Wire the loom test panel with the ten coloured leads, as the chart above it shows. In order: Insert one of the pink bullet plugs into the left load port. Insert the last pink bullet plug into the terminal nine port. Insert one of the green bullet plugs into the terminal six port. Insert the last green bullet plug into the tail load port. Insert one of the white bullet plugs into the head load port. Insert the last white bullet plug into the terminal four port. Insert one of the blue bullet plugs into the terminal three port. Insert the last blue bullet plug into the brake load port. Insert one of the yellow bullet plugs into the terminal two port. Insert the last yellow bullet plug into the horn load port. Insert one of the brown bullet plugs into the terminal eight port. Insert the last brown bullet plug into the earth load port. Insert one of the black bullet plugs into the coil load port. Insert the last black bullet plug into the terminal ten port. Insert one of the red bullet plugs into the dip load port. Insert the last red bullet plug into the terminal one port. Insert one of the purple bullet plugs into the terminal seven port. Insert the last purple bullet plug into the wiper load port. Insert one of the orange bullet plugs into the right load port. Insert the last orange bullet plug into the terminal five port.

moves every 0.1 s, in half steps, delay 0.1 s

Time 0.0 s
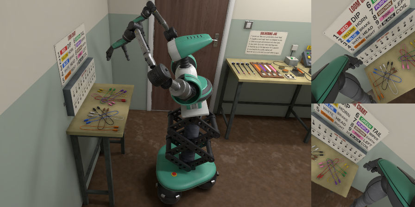C531 R469619685500600500400500507096t515488623i521606624m504606625r487607622l472604602e537627730 L450631593500600500600500493096t515512623i521394624m504394625r487393622l472396602e511627527

hold
R503494499 L502492501e493504502
R504480500e485496499 L504480500e481504506
R506462500499500502500e479486498 L504464500499500502500e477496509
R504452500e481474495 L504452500e480486514
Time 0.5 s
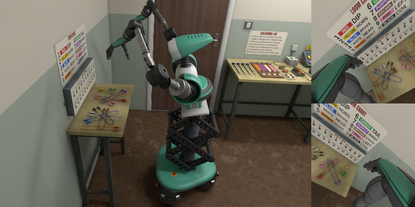C531 R470615685499600500400500507096t515488623i521606624m504606625r487607622l472604602e536627730 L450628593500600500600500493096t515512623i521394624m504394625r487393622l472396602e509627528

R504446500e485466490 L504446500e483480517
R502452501e488464491 L503450499e487478517
R500458500502500501500e496464494 L500458500e491474512
R498460499e498464495 L497460501e494474511
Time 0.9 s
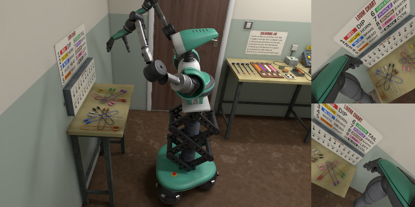C531 R471604685499600499400499507096t515488623i521606624m504606625r487607622l472604602e533620728 L451617593499600500600501493096t515512623i521394624m504394625r487393622l472396602e505623531

R498460499500500500500e500464496 L497462501e496474511
R499460502e498464495 L498462499e496474511
R499462502e498466495 L498464499e496476511
R498466499e498468495 L497464501e492478514
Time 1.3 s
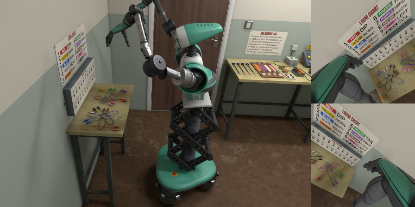C531 R470596685499600500400499507096t515488623i521606624m504606625r487607622l472604602e532612727 L450608593499600500600501493096t515512623i521394624m504394625r487393622l472396602e504617534

R496468499501500498500e496470494 L497468501e492482516
R496474500e494474498 L497474501e491488514
R496488500e495486502 L496488500e487500512
R497498501 Le490508509
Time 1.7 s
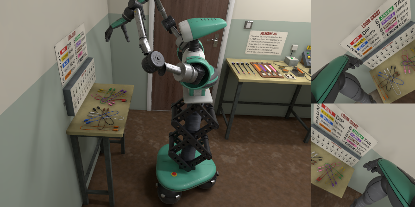C531 R470590685500600500400500507096t515488623i521606624m504606625r487607622l472604602e531605726 L450602593500600500600500493096t515512623i521394624m504394625r487393622l472396602e502613537

hold
L500500500
hold
hold
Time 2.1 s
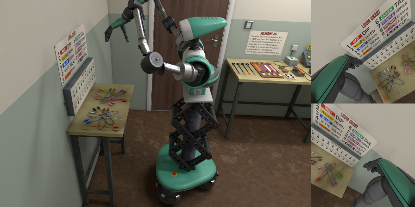C531 R469590685500600500400500507096t515488623i521606624m504606625r487607622l472604602e531605727 L449602593500600500600500493096t515512623i521394624m504394625r487393622l472396602e501615538

L503498499
L501504498501504498500
L496512499500508496500
L491520496500512496500
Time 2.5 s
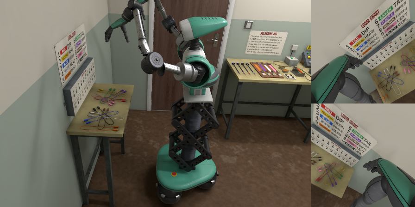C531 R470590685500600500400500507096t515488623i521606624m504606625r487607622l472604602e531605726 L449603593501600500600499491096t515512623i521394624m504394625r487393622l472396602e501615538

L489528496502516494500
L488536493502520494500e494536489
L486544492503526493500e491546490
L485552490505530493500e496548483
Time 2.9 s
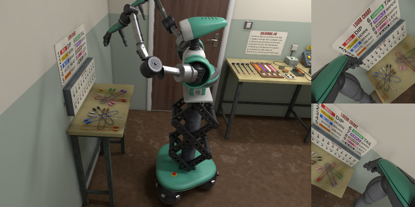C531 R469590685500600500400500507096t515488623i521606624m504606625r487607622l472604602e531605726 L447610592505600500598495478096t515512623i521394624m504394625r487393622l472396602e500620536

L483558487507532494500e500556478
L485566484508534495500e499562480
L484570481508536497500e504566478
L485576477510536497500e509568476
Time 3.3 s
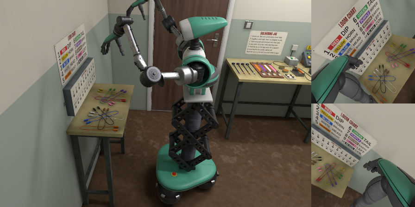C531 R469590685500600500400500507096t515488623i521606624m504606625r487607622l472604602e531605727 L444624589510599504589493455096t515512623i521394624m504394625r487393622l472396602e500632532

L487578473513536501500e517570472
L488582470513536505500e524574471
L491584467514536508500e528574472
R500500500 L495588462514534509500e536572469
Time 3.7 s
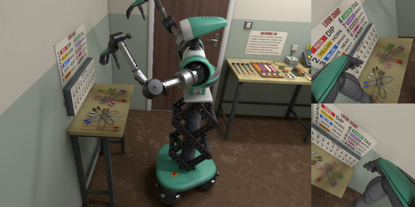C531 R469590685500600500400500507096t515488623i521606624m504606625r487607622l472604602e531605727 L441641583510599510573500432096t515512623i521394624m504394625r487393622l472396602e503647526

L497588458514532514500e545570466
L499586452513528518500e551564466
L502584449511526521500e558560466
L507582447510524525500e562554468
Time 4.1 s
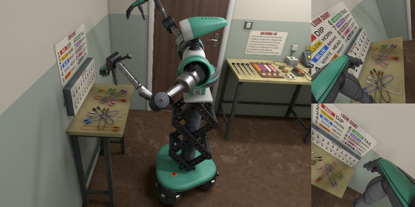C531 R469590685500600500400500507096t515488623i521606624m504606625r487607622l472604602e531605726 L440660574502598518556514418096t515512623i521394624m504394625r487393622l472396602e512662519

L511578444507520526500
L511574442505516527500
L514570441499516530500
L516566442497514531500e570520469
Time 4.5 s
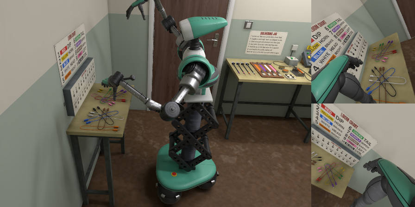C531 R469590685500600500400500507096t515488623i521606624m504606625r487607622l472604602e531605726 L441677562484596524539529413096t515512623i521394624m504394625r487393622l472396602e526673512

L518558443492512531500e570510469
L519552445490510531500e566502472
L520544448489510530500e564496473
L519538451486510531500e559490475
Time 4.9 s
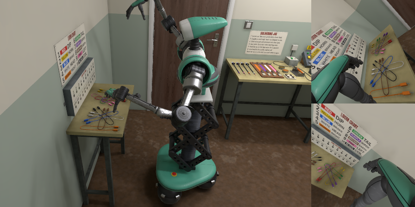C531 R469590685500600500400500507096t515488623i521606624m504606625r487607622l472604602e531605726 L445689549464591521525531408096t515512623i521394624m504394625r487393622l472396602e541675506

L517532455484510530500e552486477
L515526461483510528500e546480479
L515524465482510525500e539478483
L514518469481510523500e536476484
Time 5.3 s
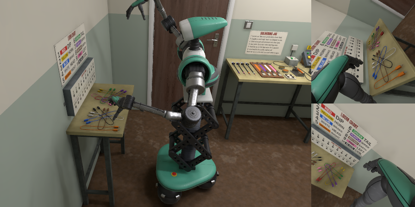C531 R469590685500600500400500507096t515488623i521606624m504606625r487607622l472604602e531605726 L448695540446583514512524404096t515512623i521394624m504394625r487393622l472396602e553673501

L512514475481510521500e529476485
L508512479483510521500e524476488
L506508483484510520500e521478489
L506508485485508516500e514478490
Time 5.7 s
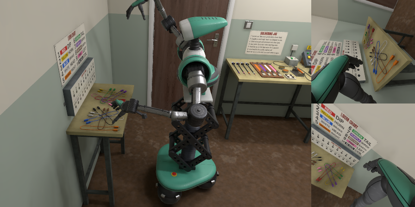C531 R469590685500600500400500507096t515488623i521606624m504606625r487607622l472604602e531605726 L450698534434575508501512401096t515512623i521394624m504394625r487393622l472396602e560668498

L506506489489508513500e514482492
L503504493489506511500e511484494
L504504495492506510500e506488496
L501502496493504506500
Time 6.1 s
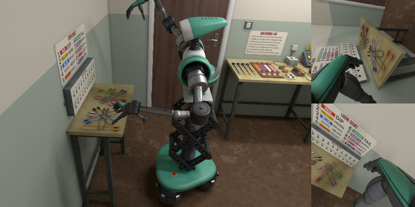C531 R469590685500600500400500507096t515488623i521606624m504606625r487607622l472604602e531605726 L450699531428569505495503400096t515512623i521394624m504394625r487393622l472396602e563664496

L501500498497502503500
L500500500497502501500e501494498
Le501494498
L500500500500500500500
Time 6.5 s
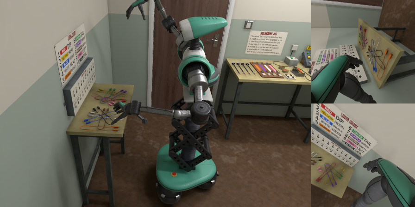C531 R469590685500600500400500507096t515488623i521606624m504606625r487607622l472604602e531605726 L450699531426567505493500400096t515512623i521394624m504394625r487393622l472396602e564663496

hold
hold
hold
R499502497498498499500
R497506490496496499500
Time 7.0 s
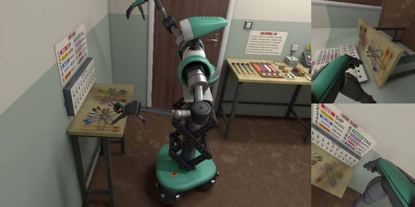C531 R469590685500600500400500506096t515488623i521606624m504606625r487607622l472604602e531605727 L450699531426567505493500400096t515512623i521394624m504394625r487393622l472396602e564662496

R496510483494492498500
R494514476491488496500
R492520469486484497500
R493524461482480495500
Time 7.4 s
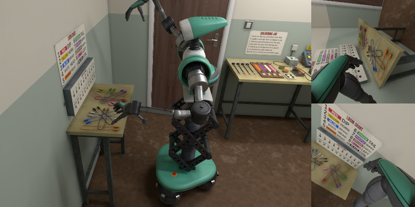C531 R468593681502600494400502499096t515488623i521606624m504606625r487607622l472604602e530606727 L450699531426567505493500400096t515512623i521394624m504394625r487393622l472396602e564662496

R496528455479478494500
R498528448475474493500
R501528442469472490500
R506528440465472491500e480542503
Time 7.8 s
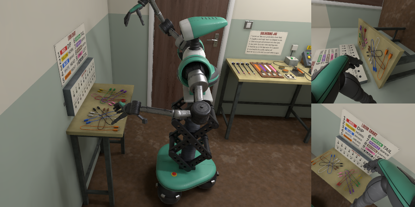C531 R468598670509597479402505481096t515488623i521606624m504606625r487607622l472604602e527612727 L450699531426567505493500400096t515512623i521394624m504394625r487393622l472396602e564663496

R511524438459472489500e483552506
R517518438456470485500e483554504
R525510441451470483500
R530502445447472482500
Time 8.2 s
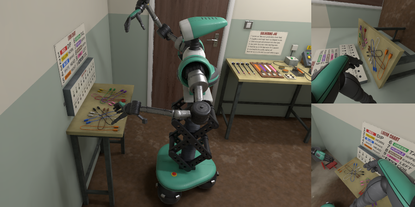C531 R471603656525586454409504459096t515488623i521606624m504606625r487607622l472604602e523622728 L450699531426567505493500400096t515512623i521394624m504394625r487393622l472396602e564663496

R533492453442474478500
R534482462437476474500
R533470476434478471500
R530462494431480467500
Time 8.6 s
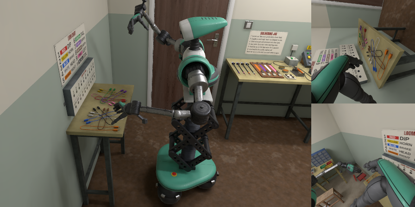C531 R479599645547553430418497442096t515488623i521606624m504606625r487607622l472604602e522635730 L450699531426567505493500400096t515512623i521394624m504394625r487393622l472396602e564663496

R524454511428484464500
R514450531428486460500
R503448548427488455500
R490452567429492451500
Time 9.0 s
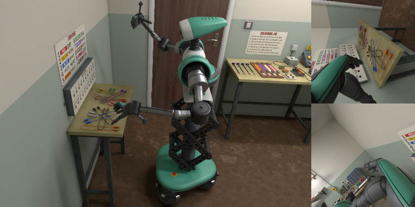C531 R484587649563498422423487438096t515488623i521606624m504606625r487607622l472604602e525650731 L450699531426567505493500400096t515512623i521394624m504394625r487393622l472396602e564663496

R476460585428494447500e540570507
R464472600429496445500e548566508
R454488611430498441500e552564505
R446506620434498438500e556560504
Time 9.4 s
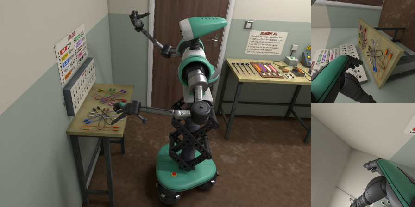C531 R477577669552438441419486443096t515488623i521606624m504606625r487607622l472604602e532665732 L450699531426567505493500400096t515512623i521394624m504394625r487393622l472396602e564663496

R438526624436498437500e561556504
R434548623439500436500e563550503
R435568619442498433500e568544502
R439586609445498432500e570538501
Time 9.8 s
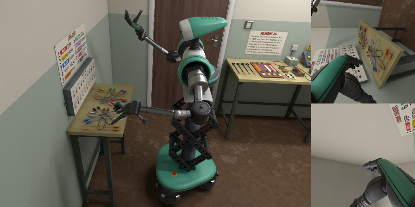C531 R462584696513403479415501447096t515488623i521606624m504606625r487607622l472604602e545676734 L450699531426567505493500400096t515512623i521394624m504394625r487393622l472396602e564663496

R444604601447498433500e570530501
R451620588451496432500e572522502
R463630576453494433500e570516501
R475634559457494434500
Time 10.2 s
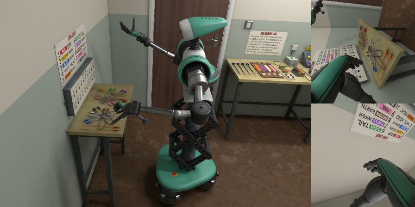C531 R450608719463408515422522441096t515488623i521606624m504606625r487607622l472604602e561682734 L450699531426567505493500400096t515512623i521394624m504394625r487393622l472396602e564663496

R485638544458492435500
R499636530462490436500e564496501
R511634515464488437500e561490502
R514636508462486436500e552484505
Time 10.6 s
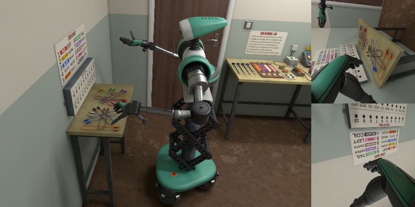C531 R447639728425443534441536428096t515488623i521606624m504606625r487607622l472604602e575682735 L450699531426567505493500400096t515512623i521394624m504394625r487393622l472396602e564663496

R508638507461486434500e532476512
R503630508460486436500
R504616506461488438500 L500500500
R512600502462490443500e496464522
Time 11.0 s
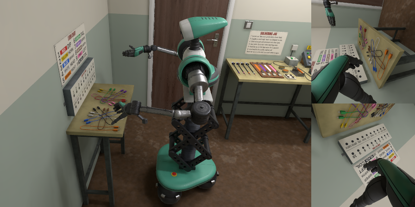C531 R449670729406494534466535413096t515488623i521606624m504606625r487607622l472604602e583677738 L450699531426567505493500400096t515512623i521394624m504394625r487393622l472396602e564663496

R520584499464490448500e495464519
R527570497468492454500e498468516
R528556494471492459500e494470515
R529546492474492462500e495474513
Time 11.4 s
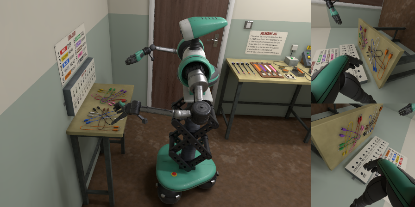C531 R454689728410536524483521404096t515488623i521606624m504606625r487607622l472604602e582670741 L451699531426567505493500400096t515512623i521394624m504394625r487393622l472396602e564663496

R526534493476494467500e493474512
R524526494478496472500e496478509
R522520493483496478500e495482507
R517512494486496482500e495484507
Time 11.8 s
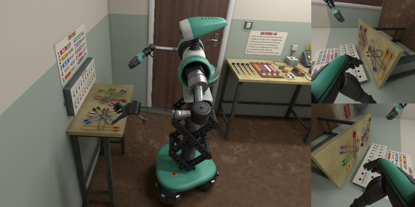C531 R460697726420559511491507401096t515488623i521606624m504606625r487607622l472604602e581665744 L450699531426567505493500400096t515512623i521394624m504394625r487393622l472396602e564663496

R513508494490496486500e493486506
R510506497493498491500e497494503
hold
R503502499499500497500
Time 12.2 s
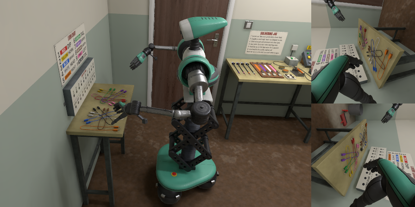C531 R463699725426567505493500400096t515488623i521606624m504606625r487607622l472604602e581663745 L450699531426567505493500400096t515512623i521394624m504394625r487393622l472396602e564663496

hold
hold
hold
B502500500
B507499501
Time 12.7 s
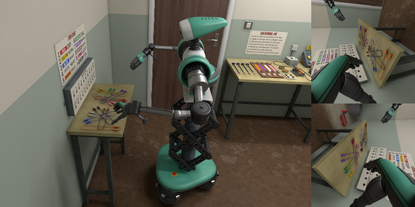C531 R463699725426567505493500400096t515488623i521606624m504606625r487607622l472604602e581663745 L451699531426567505493500400096t515512623i521394624m504394625r487393622l472396602e564663496

B514497501
B521495502
B527494502
B533494503
